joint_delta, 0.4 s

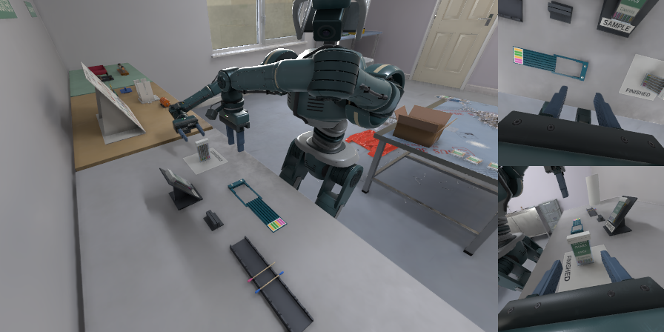R joints 48 69 -66 66 -22 90 -110, 430 -354 89, 0 97 -25, 100 0 0, 72. L joints 113 10 -104 96 -68 79 82, 401 -25 183, 1 1 -100, 0 -100 -1, 50. Torso joints 439. Base. Camera 718 544 558, -44 -68 -58, -83 56 -4

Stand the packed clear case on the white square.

done
